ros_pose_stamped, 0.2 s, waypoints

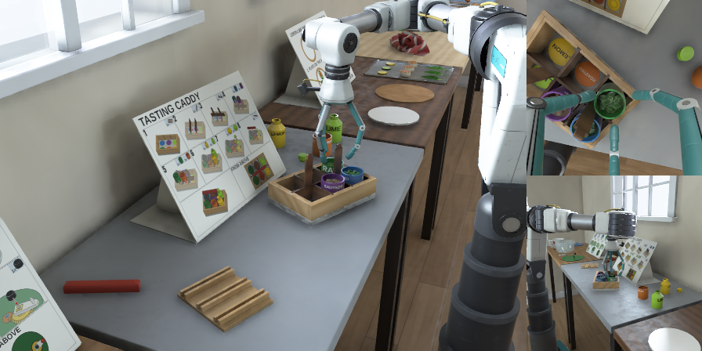R 360 -277 93, 0 0 -100, -49 -87 0, 65, tips 0 -39 199, 34 20 200, -33 19 199. Base. Camera 321 1087 693, 14 -89 -44, -99 -16 0
pose: {position: {x: 0.3603, y: -0.2765, z: 0.0926}, orientation: {x: 0.967, y: -0.254, z: 0.000, w: 0.001}}
gripper: {position: 0.0650}
thumb: {thumb_x: 0.0000, thumb_y: -0.0392, thumb_z: 0.1991}
index: {index_x: 0.0338, index_y: 0.0196, index_z: 0.1997}
middle: {middle_x: -0.0333, middle_y: 0.0195, middle_z: 0.1991}
base: {forward: 0.0000, left: 0.0000, turn_left: 0.000}

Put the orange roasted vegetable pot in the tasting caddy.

pose: {position: {x: 0.3804, y: -0.3965, z: 0.1061}, orientation: {x: 0.953, y: -0.304, z: 0.000, w: 0.005}}
gripper: {position: 0.0729}
thumb: {thumb_x: 0.0000, thumb_y: -0.0427, thumb_z: 0.2001}
index: {index_x: 0.0368, index_y: 0.0211, index_z: 0.1997}
middle: {middle_x: -0.0368, middle_y: 0.0215, middle_z: 0.2001}
base: {forward: 0.0000, left: -0.0001, turn_left: 0.000}
